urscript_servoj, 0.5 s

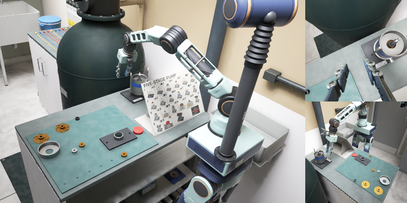R joints -31 50 -38 73 30 46 2, 725 82 215, 36 -6 -93, -18 -98 0, 44. Torso joints 447. Base. Camera -464 913 974, 62 -57 -55, -64 -77 8
servoj([-0.5456, 0.8716, -0.6704, 1.2729, 0.5296, 0.8013, 0.0329])
rq_move(174)
set_torso([0.447])
set_base([0.000, 0.000, 0.0000])

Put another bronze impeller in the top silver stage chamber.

servoj([-0.5152, 0.8459, -0.4707, 1.3308, 0.5367, 0.6847, -0.2890])
